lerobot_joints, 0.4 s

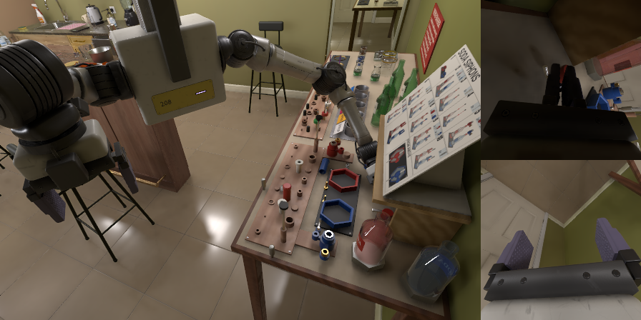R joints 120 39 -105 84 -68 97 -138, 567 -253 485, 0 0 -100, 0 100 0, 94. L joints 35 63 -72 67 -135 -28 65, 567 514 44, 91 -32 -26, -11 -80 59, 8. Torso joints 455. Base. Camera 910 -150 751, -71 28 -65, 44 89 -10
{"right_j1.pos": 120.3, "right_j2.pos": 39.4, "right_j3.pos": -105.0, "right_j4.pos": 83.5, "right_j5.pos": -67.6, "right_j6.pos": 97.3, "right_j7.pos": -137.5, "right_grip.pos": 100, "left_j1.pos": 34.6, "left_j2.pos": 62.9, "left_j3.pos": -72.4, "left_j4.pos": 66.7, "left_j5.pos": -134.5, "left_j6.pos": -27.9, "left_j7.pos": 64.8, "left_grip.pos": 8, "t1.pos": 455.2, "forward.pos": 0.0, "left.pos": 0.0, "turn_left.pos": 0.0}

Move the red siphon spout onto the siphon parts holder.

{"right_j1.pos": 120.3, "right_j2.pos": 39.4, "right_j3.pos": -105.0, "right_j4.pos": 83.5, "right_j5.pos": -67.6, "right_j6.pos": 97.3, "right_j7.pos": -137.5, "right_grip.pos": 100, "left_j1.pos": 29.6, "left_j2.pos": 66.0, "left_j3.pos": -68.2, "left_j4.pos": 75.4, "left_j5.pos": -122.7, "left_j6.pos": -30.7, "left_j7.pos": 70.4, "left_grip.pos": 8, "t1.pos": 455.2, "forward.pos": -0.1, "left.pos": -0.1, "turn_left.pos": 0.0}
